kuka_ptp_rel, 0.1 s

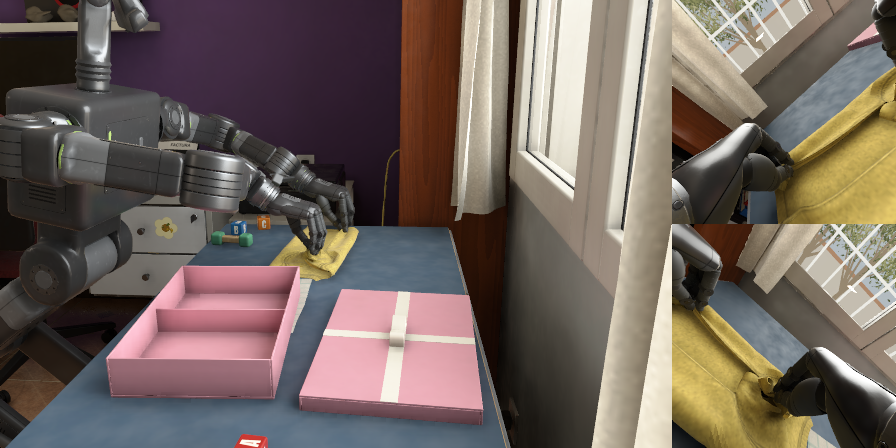R joints 91 0 -102 105 -153 91 -80, 462 125 53, 27 1 -96, 95 17 27, 0, tips 15 42 125, 21 50 126, 3 50 127, -12 47 121, -27 49 109. L joints 15 78 -26 125 21 -40 60, 484 335 39, 34 -3 -94, -94 10 -34, 0, tips 15 -44 124, 22 -53 126, 3 -47 126, -13 -47 121, -28 -49 109. Torso joints 184. Base. Camera 785 -1106 469, -21 94 -28, 98 21 -1

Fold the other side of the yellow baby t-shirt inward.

R: PTP_REL {A1 0.09, A2 0.10, A3 0.45, A4 -0.02, A5 0.87, A6 -0.13, A7 -0.36}
R: SET_thumb({thumb_x -1.1, thumb_y -7.0, thumb_z 4.6})
R: SET_index({index_x 0.5, index_y 4.5, index_z 2.8})
R: SET_middle({middle_x -0.7, middle_y 3.1, middle_z 1.9})
R: SET_ring({ring_x -0.5, ring_y 2.7, ring_z 0.1})
R: SET_little({little_x -1.1, little_y 2.8, little_z 0.5})
L: PTP_REL {A1 -0.45, A2 0.38, A3 0.24, A4 0.28, A5 -0.28, A6 0.08, A7 0.52}
L: SET_thumb({thumb_x -0.7, thumb_y 6.0, thumb_z 5.0})
L: SET_index({index_x 0.5, index_y -5.5, index_z 3.2})
L: SET_middle({middle_x -0.5, middle_y -4.7, middle_z 1.5})
L: SET_ring({ring_x 0.0, ring_y -2.2, ring_z 0.8})
L: SET_little({little_x -0.5, little_y -2.5, little_z 0.5})
